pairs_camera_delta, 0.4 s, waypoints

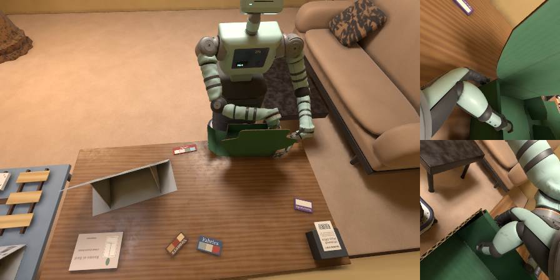R 366 -35 1174, -27 55 79, 95 3 30, 18, tips 15 19 105, 17 50 103, 3 48 106. L 367 38 1101, -99 -3 11, 2 -100 -4, 81, tips 12 10 103, 18 -88 105, 3 -90 105. Base. Camera 1769, 2 -54 -84

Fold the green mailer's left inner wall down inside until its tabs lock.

R: position x=-1 y=-1 z=+1 rotation rx=+0.0 ry=-0.2 rz=+0.1 grip=-16 thumb thumb_x=-1 thumb_y=+26 thumb_z=-9 index index_x=-1 index_y=-8 index_z=-3 middle middle_x=+1 middle_y=-16 middle_z=-8 | L: position x=+0 y=-2 z=+0 thumb thumb_x=+0 thumb_y=+1 thumb_z=+0 index index_x=+0 index_y=-1 index_z=+0 middle middle_x=+0 middle_y=+0 middle_z=+0 | base forward=+0 left=+0 turn_left=+0.0
